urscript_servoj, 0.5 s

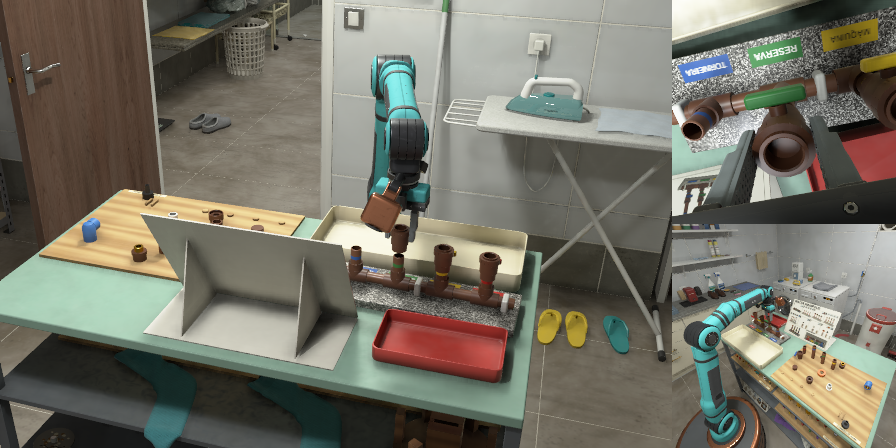R joints -46 8 84 0 88 17, 534 488 1025, 0 0 -100, -48 88 0, 43. Base. Camera 1664 1472 1811, -61 -65 -46, -73 68 2
servoj([-0.8007, 0.1397, 1.4597, 0.0003, 1.5420, 0.3009])
rq_move(155)
set_base([0.000, 0.000, 0.0000])

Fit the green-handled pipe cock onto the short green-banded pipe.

servoj([-0.7995, 0.1370, 1.5209, 0.0003, 1.4836, 0.2997])
rq_move(178)
set_base([0.000, 0.000, -0.0003])
